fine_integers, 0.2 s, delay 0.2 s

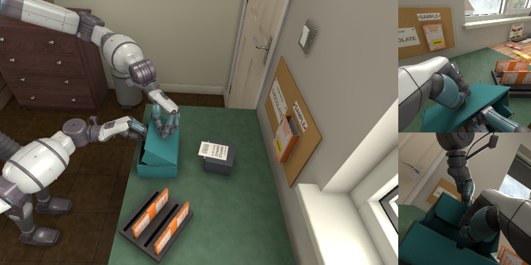R 700 2 852, 79 7 -61, 61 2 79, 0, tips 20 50 153, 30 65 155, 6 61 153. L 772 -2 883, -7 -50 -87, -96 26 -7, 0, tips 19 -56 150, 31 -64 155, 6 -67 156. Base. Camera 874 -661 1570, 4 70 -71, 100 1 7
69978,244,85170,16492,17335,8811,0,2031,4987,15302,3049,6453,15482,625,6065,15294,77229,-229,88266,16410,-21772,5213,0,1863,-5599,15028,3135,-6437,15505,584,-6650,15583,0,0,0

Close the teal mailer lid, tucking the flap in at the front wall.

68446,-419,85135,16855,17748,8587,40,2139,5357,15214,3023,6275,15390,612,6335,15384,75961,-223,85502,16322,-22336,6573,0,2155,-5406,15155,2935,-5937,15305,608,-6209,15414,-7,-16,3
